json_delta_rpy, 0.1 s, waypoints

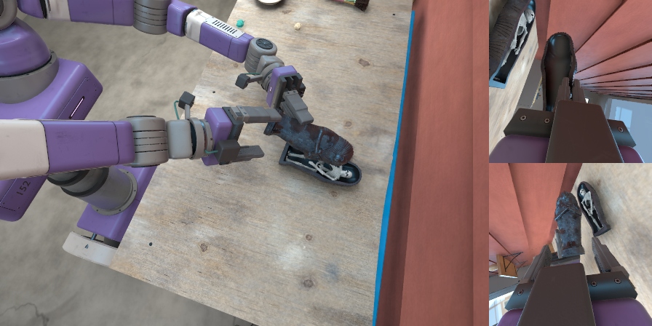R 605 114 164, 69 54 -49, -23 -48 -85, 80. L 671 177 142, 64 -76 11, 11 24 96, 8. Camera 682 -138 622, -19 37 -91, 95 31 -7

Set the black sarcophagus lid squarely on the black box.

{"right": {"position": {"x": 10.6, "y": 11.0, "z": -8.4}, "rotation": {"roll": -0.1, "pitch": 0.4, "yaw": 0.5}}, "left": {"position": {"x": 0.0, "y": -0.8, "z": 0.2}, "rotation": {"roll": 0.3, "pitch": 0.0, "yaw": -0.1}, "grip": 0.00}}
